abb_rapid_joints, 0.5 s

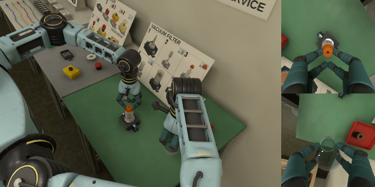R joints 114 63 -110 112 -80 87 -147, 443 -267 184, 0 0 -100, 97 24 0, 39, tips 18 -27 131, 19 28 131, -19 27 131, -19 -27 130. L joints 95 13 -102 84 -83 80 -160, 474 -2 111, -1 0 -100, -64 77 0, 19, tips 18 17 131, 19 -18 131, -19 -8 128, -19 5 128. Torso joints 725. Base. Camera 105 -465 762, 48 52 -71, 75 -66 2
T_ROB_R: MoveAbsJ [113.7,62.8,-109.9,111.6,-79.7,87.5,-147.0], vmax, fine, tool0;
T_ROB_R: g_MoveTo 38.6;
T_ROB_R: Set_thumb [18.3,-27.2,130.8];
T_ROB_R: Set_index [18.6,27.6,130.7];
T_ROB_R: Set_middle [-18.6,27.3,130.6];
T_ROB_R: Set_ring [-18.6,-26.7,130.4];
T_ROB_L: MoveAbsJ [95.2,13.3,-101.9,84.2,-83.4,79.8,-160.4], vmax, fine, tool0;
T_ROB_L: g_MoveTo 19.2;
T_ROB_L: Set_thumb [18.4,16.9,130.9];
T_ROB_L: Set_index [18.6,-18.5,131.4];
T_ROB_L: Set_middle [-18.6,-7.8,128.0];
T_ROB_L: Set_ring [-18.6,5.2,127.7];
Set_torso [725.4];
Set_base [0.0,0.0,0.0];

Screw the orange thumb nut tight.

T_ROB_R: MoveAbsJ [113.7,62.5,-110.0,111.4,-79.6,87.3,-147.0], vmax, fine, tool0;
T_ROB_R: g_MoveTo 23.5;
T_ROB_R: Set_thumb [18.0,-19.4,129.4];
T_ROB_R: Set_index [19.6,14.4,127.7];
T_ROB_R: Set_middle [-17.6,16.0,128.6];
T_ROB_R: Set_ring [-17.6,-15.2,127.4];
T_ROB_L: MoveAbsJ [96.7,15.3,-103.3,89.3,-82.9,78.7,-102.2], vmax, fine, tool0;
T_ROB_L: g_MoveTo 34.4;
T_ROB_L: Set_thumb [18.4,25.1,130.8];
T_ROB_L: Set_index [18.6,-25.0,131.4];
T_ROB_L: Set_middle [-18.6,-23.1,131.2];
T_ROB_L: Set_ring [-18.6,22.9,131.0];
Set_base [-0.1,-0.2,0.0];
